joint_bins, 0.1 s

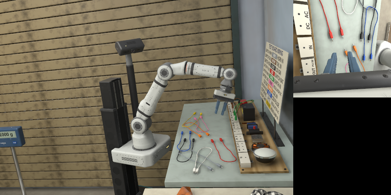R joints -8 27 74 -12 96 73, 584 29 974, -26 -25 -93, -85 -40 34, 26. Torso joints 307. Base. Camera 1146 -1566 1534, -53 81 -25, 85 51 -12

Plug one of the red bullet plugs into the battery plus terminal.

142 135 120 150 133 113 60 128 128 128 128
